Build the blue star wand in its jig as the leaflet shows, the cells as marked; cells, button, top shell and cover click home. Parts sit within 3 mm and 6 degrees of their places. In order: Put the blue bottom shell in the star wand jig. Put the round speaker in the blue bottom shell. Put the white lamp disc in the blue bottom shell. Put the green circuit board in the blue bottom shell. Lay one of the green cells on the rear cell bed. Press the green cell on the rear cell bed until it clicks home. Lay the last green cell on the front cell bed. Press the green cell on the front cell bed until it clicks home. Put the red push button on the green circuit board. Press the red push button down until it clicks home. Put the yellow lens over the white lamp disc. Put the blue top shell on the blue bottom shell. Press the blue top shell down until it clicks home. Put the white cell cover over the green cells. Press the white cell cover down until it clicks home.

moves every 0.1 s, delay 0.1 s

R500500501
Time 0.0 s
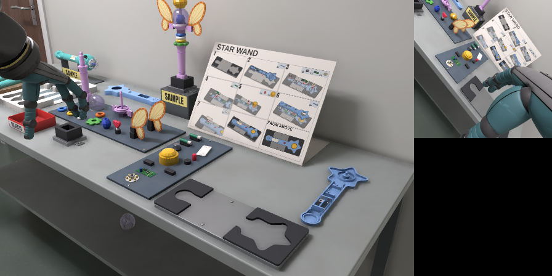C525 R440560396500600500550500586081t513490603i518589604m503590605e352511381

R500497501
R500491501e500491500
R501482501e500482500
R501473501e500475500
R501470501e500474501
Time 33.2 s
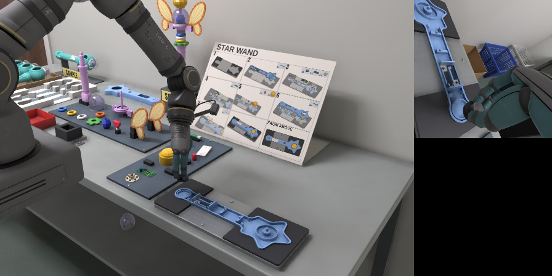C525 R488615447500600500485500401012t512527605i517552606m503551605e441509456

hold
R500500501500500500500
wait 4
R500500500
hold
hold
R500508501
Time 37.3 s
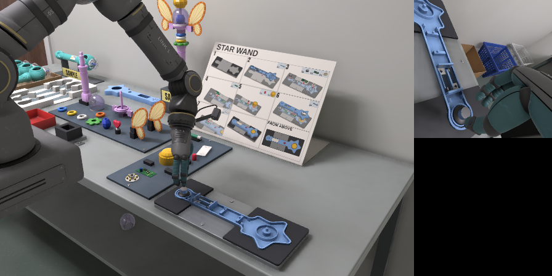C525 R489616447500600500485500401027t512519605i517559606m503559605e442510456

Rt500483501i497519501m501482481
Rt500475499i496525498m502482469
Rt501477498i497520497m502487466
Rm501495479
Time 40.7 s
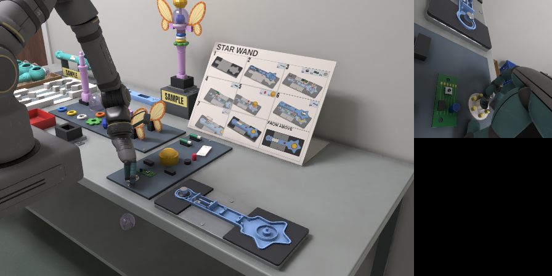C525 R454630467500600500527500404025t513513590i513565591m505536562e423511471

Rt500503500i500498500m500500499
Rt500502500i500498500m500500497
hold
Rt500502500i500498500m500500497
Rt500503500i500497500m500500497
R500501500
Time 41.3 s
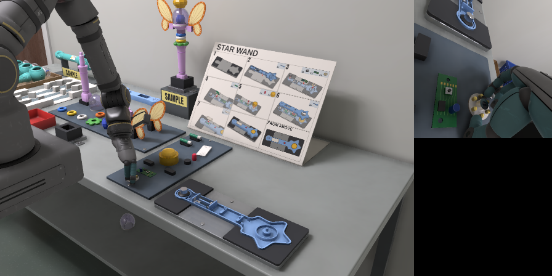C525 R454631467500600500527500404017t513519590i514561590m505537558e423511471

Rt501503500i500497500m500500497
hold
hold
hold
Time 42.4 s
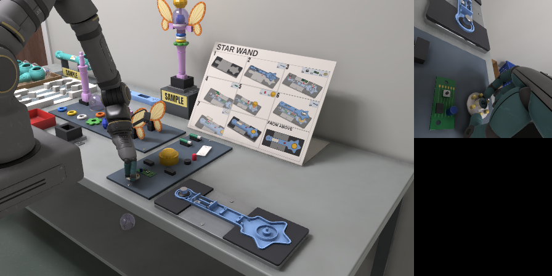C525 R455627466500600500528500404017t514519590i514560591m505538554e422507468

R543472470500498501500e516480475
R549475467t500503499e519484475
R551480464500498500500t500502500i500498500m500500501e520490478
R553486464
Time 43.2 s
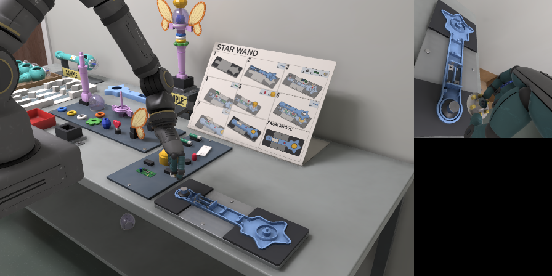C525 R487614443500600501531501405016t514520590i514560591m505537556e435502455

R554500463
R553501463500498499500i501496499
R552503463t500504499m500501499e530519480
R551506464500498499500m500501498e530522478
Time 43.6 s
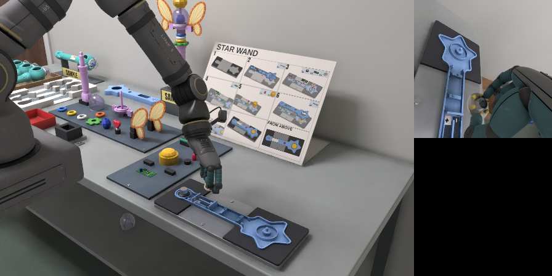C525 R509614428499600500533501406016t514520590i514560591m505537556e448509447

R550510466500498499500e530526477
R547512468
R539513473
R529511480500499500500
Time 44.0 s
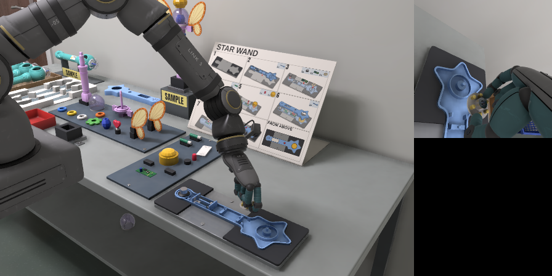C525 R524617416500600500535500406017t514520590i514560591m505538555e456516441

R517507489
Rt500503499
Ri500497499m500500501
Rt500502500
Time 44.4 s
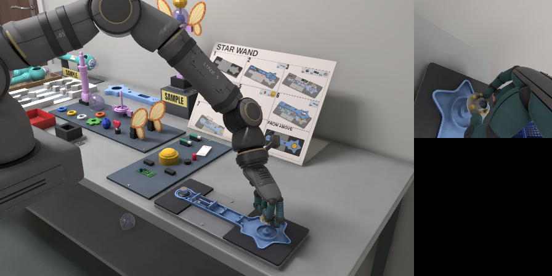C525 R532620410499600500536501407017t514520590i514560591m505538554e461522436

Rm500499502
R499500501500499499500
R499505500500495499500
R498511500500492500500
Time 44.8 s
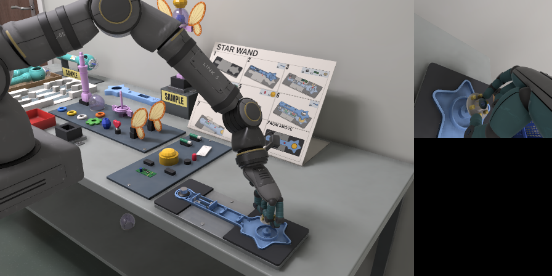C525 R532620411500600500537500407016t514519591i514559591m505537556e460522437

R499514500500493500500
R499514500
R500511500
R500509500
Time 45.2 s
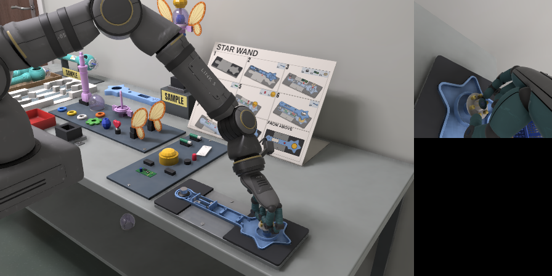C525 R532625410500600500543500410016t514519591i514559591m505537557e461524438

hold
hold
R500500501
hold
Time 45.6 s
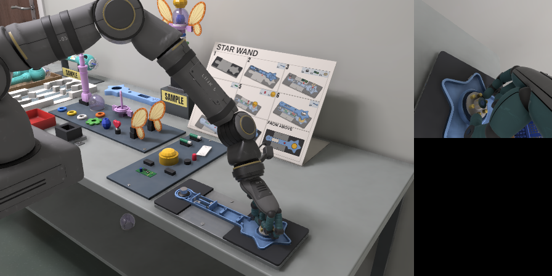C525 R532627410500600500543500410016t514519591i514559591m505537557e461526438

hold
Rt500501500i500499500
Rt500499500i500499500
Ri500501500
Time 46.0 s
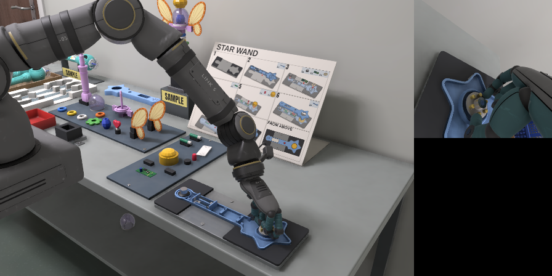C525 R532627410500600500543500410016t513520591i514559591m505537557e461526438

Rt500498500i500502500
Rt500497500i500503500
Rt500496500i500503500
Rt499494500i499505500m500500502
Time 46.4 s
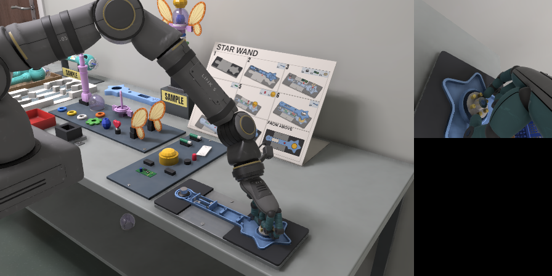C525 R532627411500600500543500410019t513518591i514561591m505537557e461526438

Rm500500504
Rt500497500m500500504
Rm500500503
R498495502500501500500i500501500m500500502
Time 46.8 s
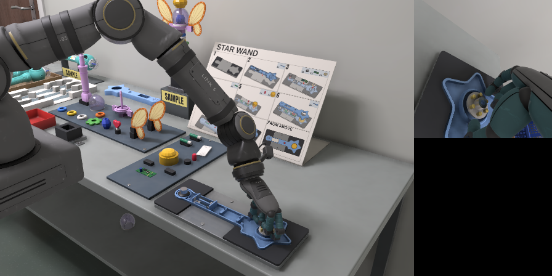C525 R532627411500600500543500410027t513512591i513566591m505536560e461526438

R493486506500503500500
R483482515500507500500t500501500i500499500m500500501
R470486527500513500500t500504499i500496499m500500499
R460493537500517500500t500503500i500498500m500500501
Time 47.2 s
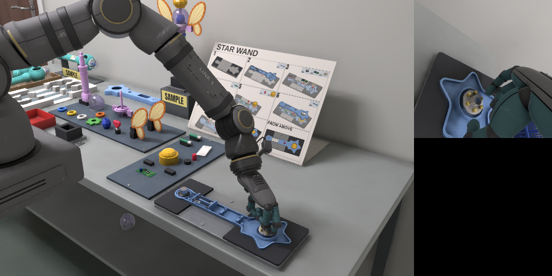C525 R528623414501600501538500408026t513512591i513566591m505536562e458520442

R455496541500520501500t500501500e483488523
R454497542499521501500t500503500i500497500m500500499e483490520
R453498542499521501500t500501500i500499500m500501500
R453498542500520501500i500497500m500500499
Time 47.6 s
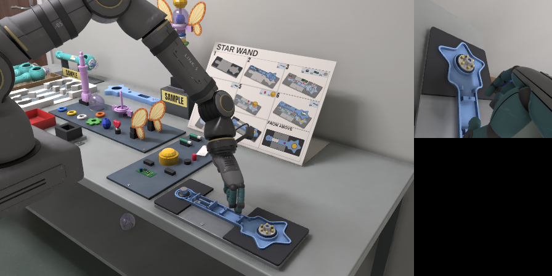C525 R512621429501600500515500401021t513516591i514563591m505536562e452516450

R454497541500520501500i500500501m500500501
R454497542500521501500i500501500
R454498542500521500500i500501500
R453498542500521500500
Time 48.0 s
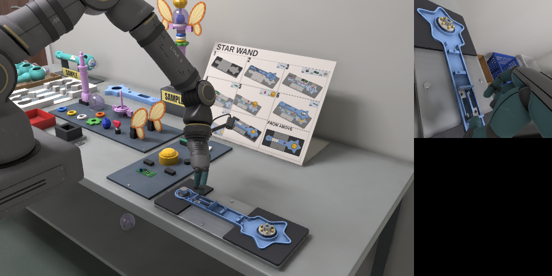C525 R495620444500600500489500401021t513516591i514563592m505537562e445514456

R454498542500520501500e488497510
R454497542500520501500
R455497541500520501500
R455497541500521500500
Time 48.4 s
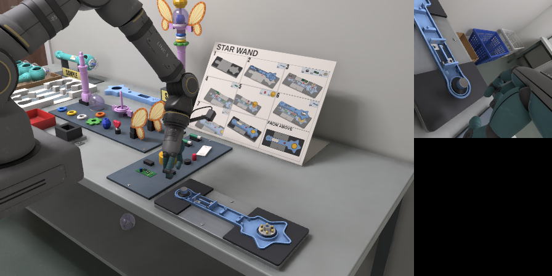C525 R479619459501600500464500407021t513516591i514563592m505537562e440513461

R455498540501521501500e482501515
R460498536501518501500e479502517
R468498528500514501500e480503516
R480499518500509500500e486502511
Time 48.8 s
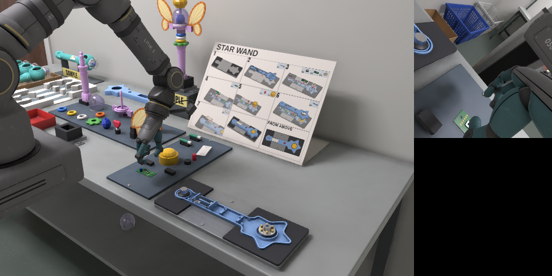C525 R463619474500600500443500418021t513516591i514563592m505537562e433513466

R491499509e493501506
R498500503
hold
hold
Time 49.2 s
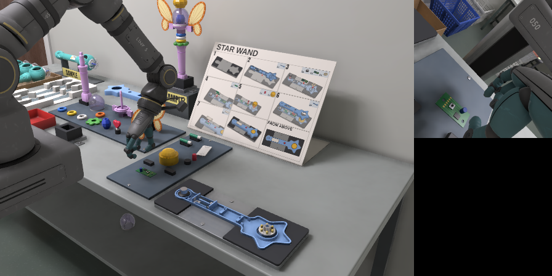C525 R459619477500600500438500422021t513516591i514563592m505537562e432514468

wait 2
R504509497e500508504
R507518495e501516508
R507526495e503521510
R505526496
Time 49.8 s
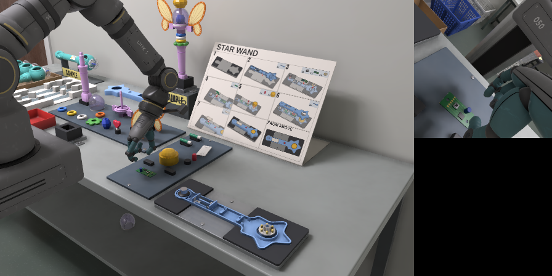C525 R461623476500600500438500421021t513516591i514563592m505537562e432518470

R503523498
R502517499e501514505
R501509500e499508504
R500503500e498503502
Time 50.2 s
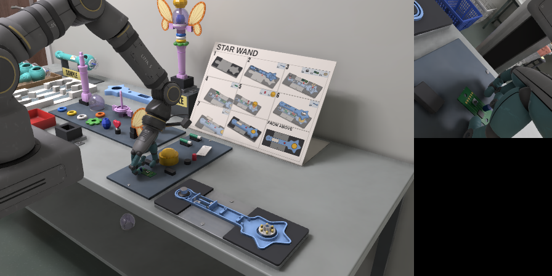C525 R462630476500600500438500422021t513516591i514563591m505537562e433524472

Re499501501
Rt501503500i500498501
Rt501509500i501492501
Rt501507500i501495500
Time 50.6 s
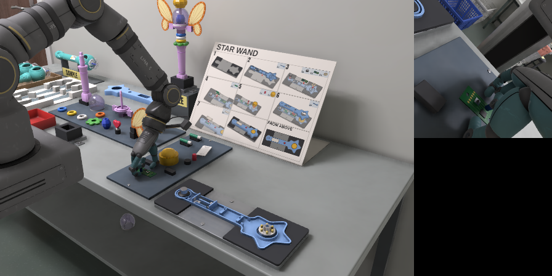C525 R462631476500600500438500421019t514517590i514562591m505537562e433524472

Rt500502499i500498499m500500499
Rt500502499i500498499m500500497
hold
Rt500502500i500497500m500500497
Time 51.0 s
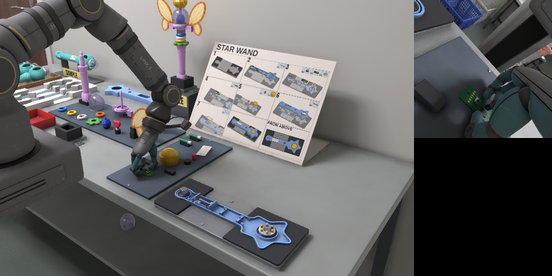C525 R462631476500600500438500421011t514523590i514557590m505537561e433524472

Rt500503500i500497500m500500497
hold
Rt501504499i501496499m500500497
R501499500
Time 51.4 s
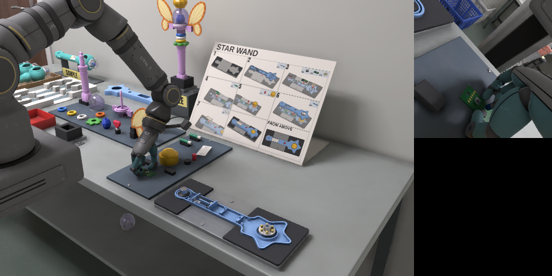C525 R462631476500600500438500421010t514524590i514556591m505537557e433524472

R502491498m500500498
R505480495m500500498
R515471486
R527467475
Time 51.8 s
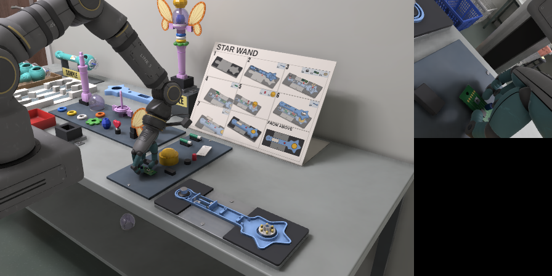C525 R463626475500600500438500421010t515524590i515556591m505537554e432519471

R538469465t500504498m500501499
R544474460
R547482457
R548489456
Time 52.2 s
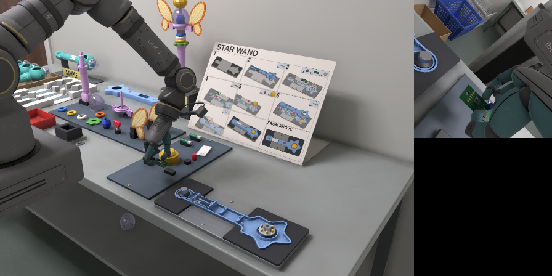C525 R476616462500600500438500422011t515524590i515556591m505538553e438515464

R548495455500501500500
R549498455
R548502455
R547505456500500500500
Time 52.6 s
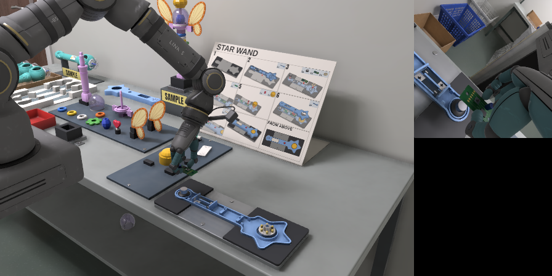C525 R491614448500600500437500422011t515524590i515556591m505538553e445518460

R546509458
R543512460
R536514467
R526512475
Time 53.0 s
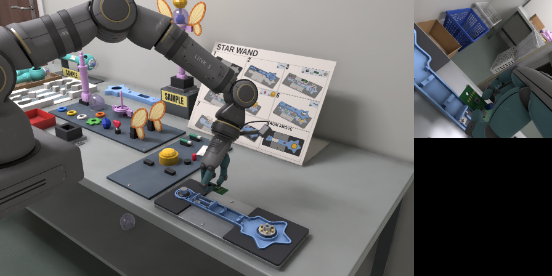C525 R510617430499600500437500422011t515524590i515556591m505538553e458531449

R515508487
R506503494
hold
hold
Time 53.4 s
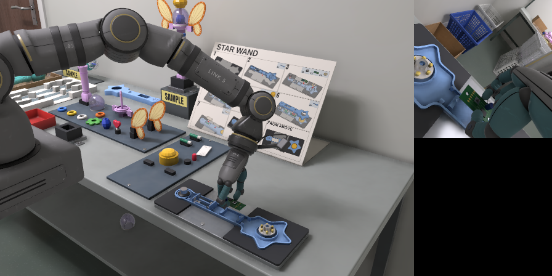C525 R515620425500600500437500422011t515524590i515556591m505538553e461536446

hold
R499506501498499499500
R499513502497497499500
R499516502497497499500
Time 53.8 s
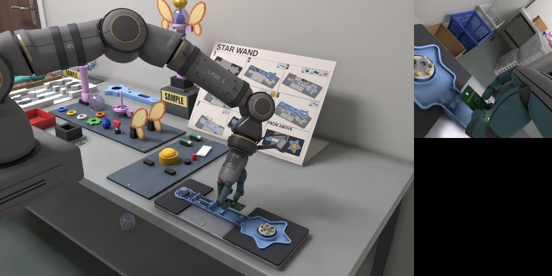C525 R515622425500600498438499421011t515524590i515556591m505538553e460537447

R500514502
R500511500
R500508500
hold
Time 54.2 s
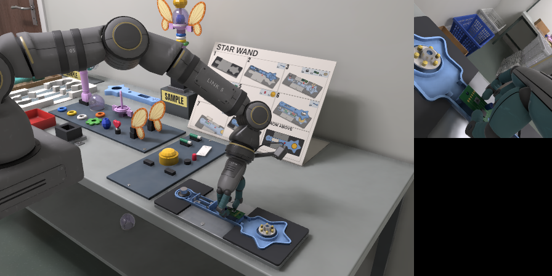C525 R515627425501600497440498420011t515524590i515556591m505538553e461540447

hold
R500500500
hold
hold
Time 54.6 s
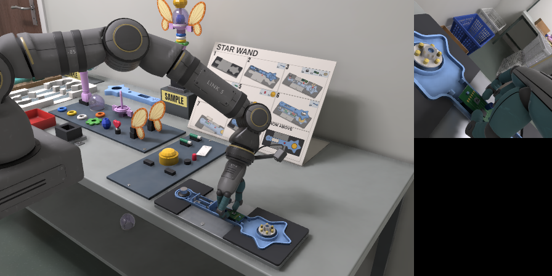C525 R515627425501600497440498420011t515524590i515556591m505538553e461540447

Rt500502499i500498499
Rt501500500i500499500
Rt500499500i500501500
Rt500498500i500502500
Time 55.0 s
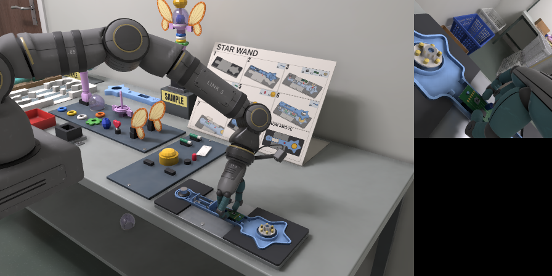C525 R515627425501600497440498420011t515523590i515556591m505538553e461540447

Rt499496500i500503500
Rt499494500i499505500m500499504
Rm500499506
Rm500499506
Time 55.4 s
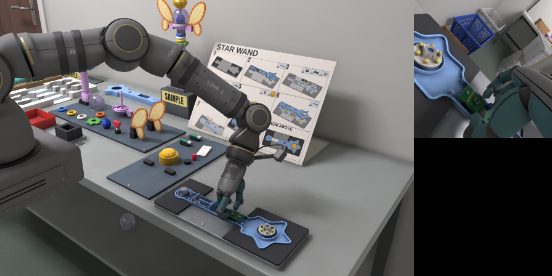C525 R515627425501600497440498420017t514519590i514560591m505537555e461540447

R500495500m500500505
R500485500
R500478500m500500502
R500476500
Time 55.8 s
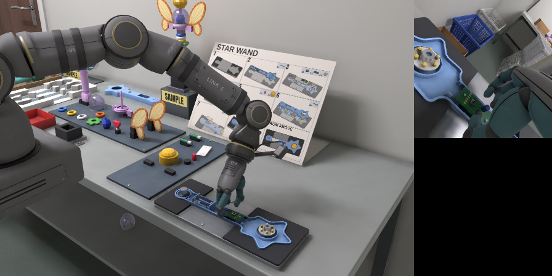C525 R515624425501600497440499420020t514517590i514562591m505537561e461539447

R500482500
R500490500
hold
hold
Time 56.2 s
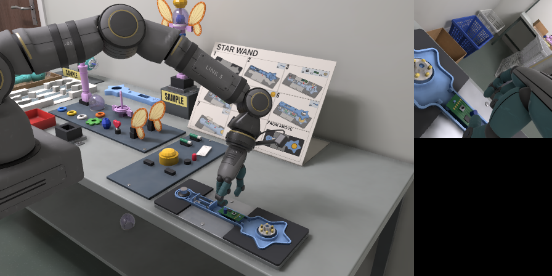C525 R515618425501600497440498420020t514517590i514562591m505536562e459534448

hold
Rt500500501i500501502m500500501
Rt500496507i500507509m500501510
Rt501486513i501517514m499511529
Rt501477512i503523510m499537539
Rt500477505i506518503m500549530
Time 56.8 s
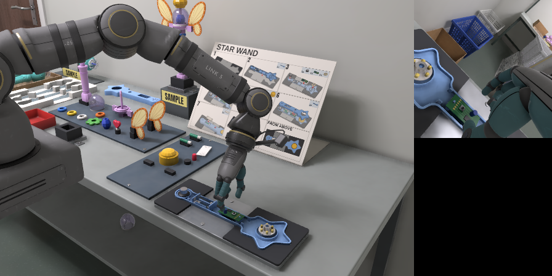C525 R515619425501600497440498420048t515504603i515580605m504548592e459534448

Rt498486500m501536513
Rm501522502
hold
hold
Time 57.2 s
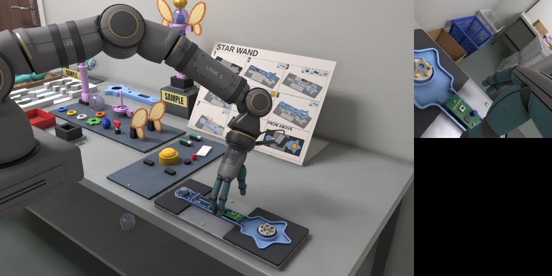C525 R515619425501600497440498420081t513490603i519589604m505586606e459534448

hold
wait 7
R497499510500491500500t500508501i500493501m500497500
R494498520500481500500t500514501i500487501m500491500
R490498532500469500500t500515501i501486501m500489500e477475525
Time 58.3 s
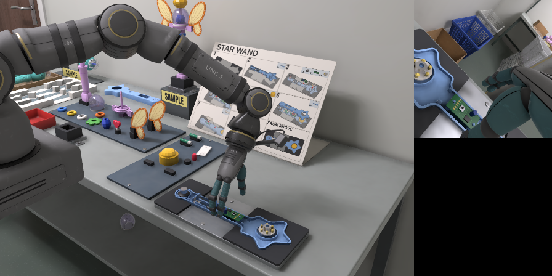C525 R514619426501600497441498419081t513492604i519587605m505589605e459533449

R488497539500461500500t500512500i501488500m500489500
R487498543500457500500t500512500i500488500m500489500
R486497545500455501500t500513500i500489500m501488500
R486498544500456501500t500512500i500488500m501488500
